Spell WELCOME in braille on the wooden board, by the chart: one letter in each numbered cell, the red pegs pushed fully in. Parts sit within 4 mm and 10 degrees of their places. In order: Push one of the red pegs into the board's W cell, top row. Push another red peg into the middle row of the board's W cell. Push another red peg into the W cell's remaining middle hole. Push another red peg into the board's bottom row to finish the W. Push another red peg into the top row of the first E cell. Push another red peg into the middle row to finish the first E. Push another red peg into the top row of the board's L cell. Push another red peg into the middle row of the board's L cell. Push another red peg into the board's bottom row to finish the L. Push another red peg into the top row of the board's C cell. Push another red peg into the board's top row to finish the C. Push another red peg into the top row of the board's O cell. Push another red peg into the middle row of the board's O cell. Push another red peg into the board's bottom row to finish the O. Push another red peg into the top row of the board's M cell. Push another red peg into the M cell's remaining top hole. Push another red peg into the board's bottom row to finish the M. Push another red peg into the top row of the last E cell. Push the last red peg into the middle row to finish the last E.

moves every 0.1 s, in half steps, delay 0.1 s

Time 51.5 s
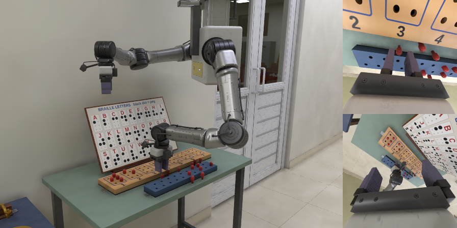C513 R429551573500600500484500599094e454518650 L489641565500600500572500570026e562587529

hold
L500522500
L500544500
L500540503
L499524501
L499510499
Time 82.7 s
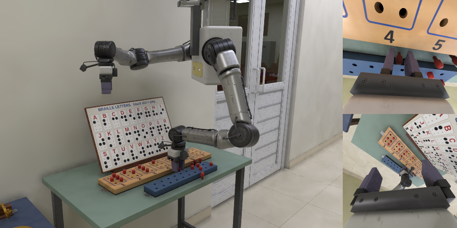C513 R429551573500600500484500599094e454518650 L509648584500600500572500569026e575589537

L500500500500500500474
hold
hold
hold
hold
hold
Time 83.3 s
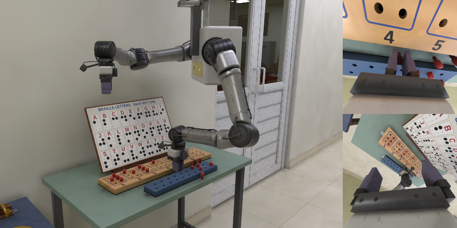C513 R429551573500600500484500599094e454518650 L509648584500600500572500569014e575589538

L500496500
L500470500
L499444501
L484436512
L468446527
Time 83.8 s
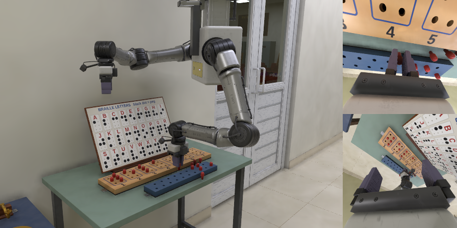C513 R429551573500600500484500599094e454518650 L508641585500600500572500569014e575589536

L448468547
L438490559
L432500565
L430502563
L433504561
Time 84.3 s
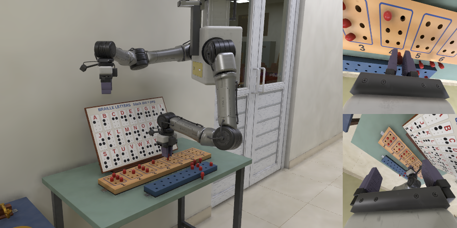C513 R429551573500600500484500599094e454518650 L491635600500600500572500569014e556597551

L439508555
L459520538
L479528519
L496524504
L500514500
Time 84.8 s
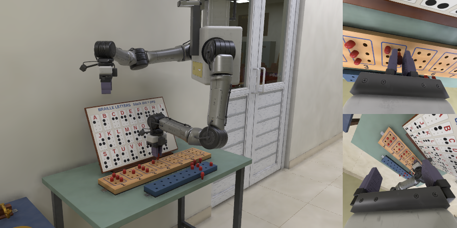C513 R429551573500600500484500599094e454518650 L482640609500600500572500569014e547599560

L500506500
hold
hold
L500504500
L500508500
L500514500
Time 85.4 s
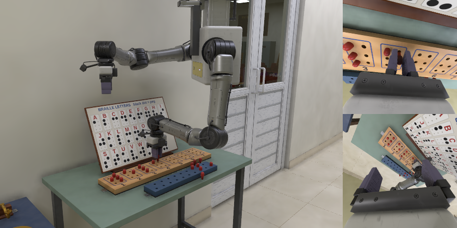C513 R429551573500600500484500599094e454518650 L482641609500600500572500569014e547599560

L500522500
L500528500
L500530500
L500524500
hold
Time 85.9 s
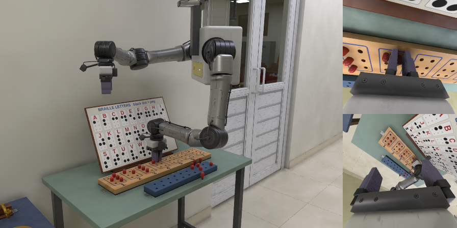C513 R429551573500600500484500599094e454518650 L482646609500600500572500569014e548599560

hold
L500506500
L500502500500500500510
L500500500500500500506
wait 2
L500496500500500500505
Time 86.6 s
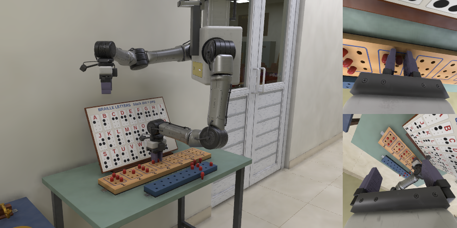C513 R429551573500600500484500599094e454518650 L482647609500600500572500569020e547599560

L501474499
L506452497
L528454486
L554470473
L571486465
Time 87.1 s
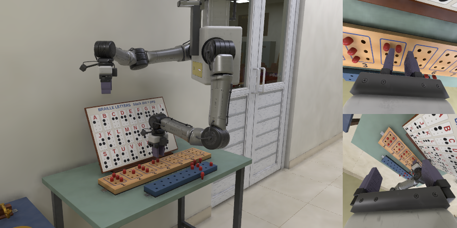C513 R429551573500600500484500599094e454518650 L485638607500600500572500569026e549599558

L574496462
L574500462
L575502461e576476458
L575502461
L574502462
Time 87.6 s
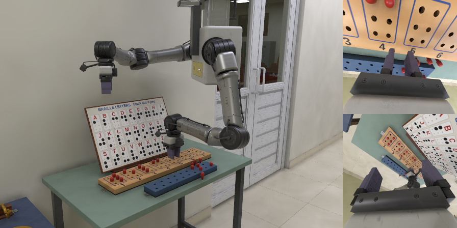C513 R429551573500600500484500599094e454518650 L508637596500600500572500569026e571593544

L573500461
L571500462
L562506468
L549512474
L528516486
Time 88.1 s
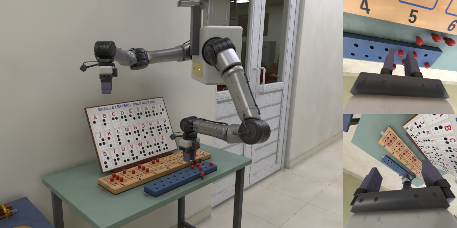C513 R429551573500600500484500599094e454518650 L525638586500600500572500569026e586583533

L513516494
L503510500
hold
hold
L500516500
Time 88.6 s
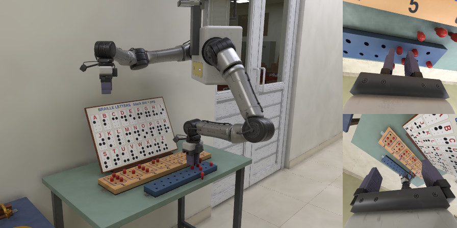C513 R429551573500600500484500599094e454518650 L527641586500600500572500569026e587582532

L499530501
L499530501
L500520500
L500510497
hold
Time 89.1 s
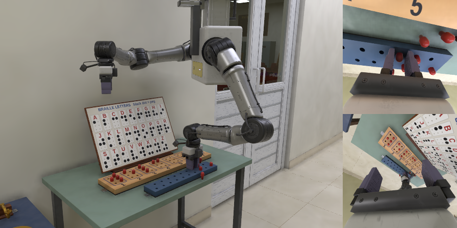C513 R429551573500600500484500599094e454518650 L527647586500600500572500569026e587583533

L500500500
L499500501500500500474
hold
L500500500
hold
hold
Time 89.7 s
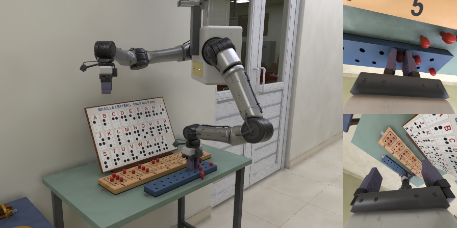C513 R429551573500600500484500599094e454518650 L526647586500600500572500569015e587583533

hold
L500496500
L500476500
L499454501
L488448511
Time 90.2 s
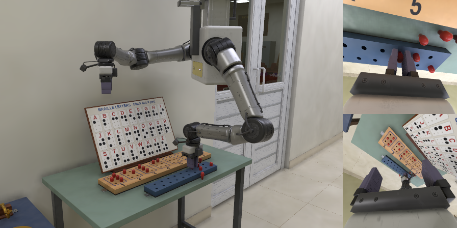C513 R429551573500600500484500599094e454518650 L526642586500600500572500569014e587582532

L475454526
L453472546
L439490558
L432498565
L432500568
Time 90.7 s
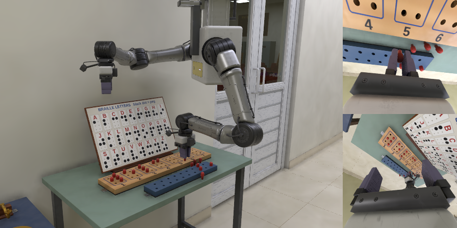C513 R429551573500600500484500599094e454518650 L516635596500600500572500569014e579589540

L433500566
L432500565
L435502562
L441508557
L460520539
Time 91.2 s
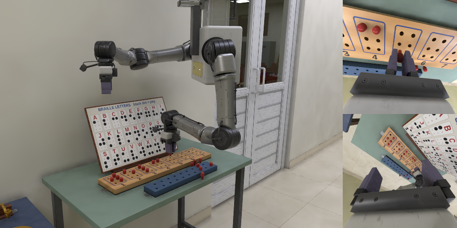C513 R429551573500600500484500599094e454518650 L496636615501600500572500569014e558599562

L479528519
L496524504
L499514501
L500506500
L500502500
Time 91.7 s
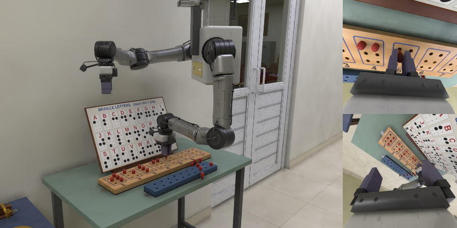C513 R429551573500600500484500599094e454518650 L494641617500600500572500569014e555600564

hold
hold
L500504500
L500508500
L500514500
L500520500
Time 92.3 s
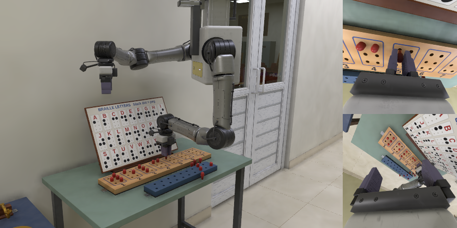C513 R429551573500600500484500599094e454518650 L494642617500600500572500569014e556600564

L500528500
L500532500
L500524500
hold
hold
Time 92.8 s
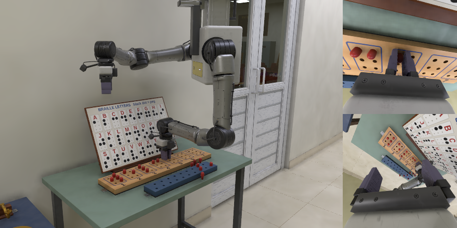C513 R429551573500600500484500599094e454518650 L493647617501600500572500569014e556600565

L500506500
L500502500499500501510
L500500500499500501506
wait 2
L500496500
L500474500
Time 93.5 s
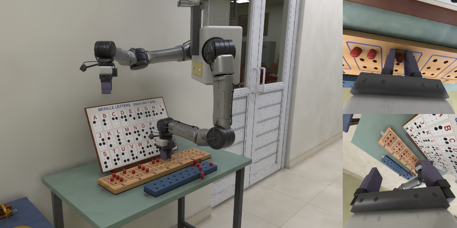C513 R429551573500600500484500599094e454518650 L493647617500600499572500569024e556600565

L506452497500500500506
L529452484
L558470472
L584488459
L593496453
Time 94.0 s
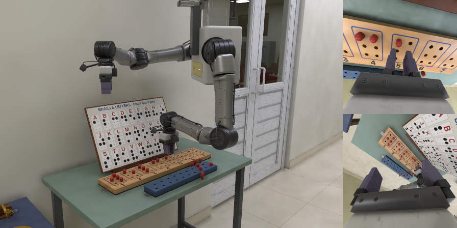C513 R429551573500600500484500599094e454518650 L502637613500600500572501569022e565598558

L593500453
L587502456
L571506465
L549512474
L528516486
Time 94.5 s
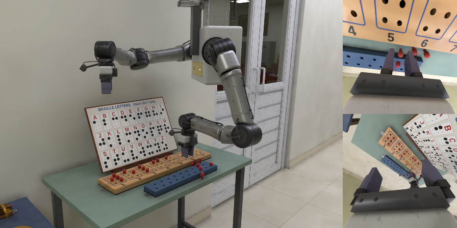C513 R429551573500600500484500599094e454518650 L523638603500600499572500569026e581591546

L512516495
L503510500
L500504500
hold
hold
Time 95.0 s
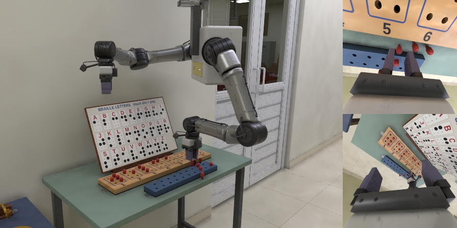C513 R429551573500600500484500599094e454518650 L526641601500600499572500569026e584589543

L499524501
L499544501
L500540500
L499524499
L499510499
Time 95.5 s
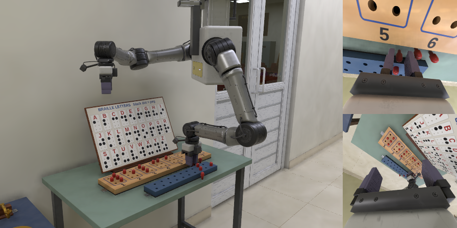C513 R429551573500600500484500599094e454518650 L526648601500600499572500569026e584589544

hold
hold
L500500500501500501474
hold
hold
hold
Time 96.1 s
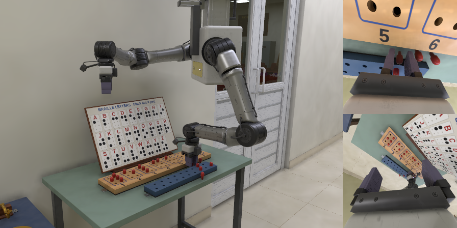C513 R429551573500600500484500599094e454518650 L526649601499600500572500569021e584589544

hold
hold
L501484499
L500454500
L493438507
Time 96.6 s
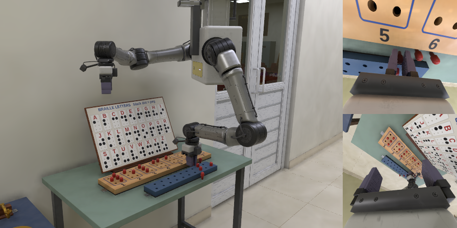C513 R429551573500600500484500599094e454518650 L526647601499600500572500569014e584589544

L476440519
L450458537
L425480555
L416498563
L424506559
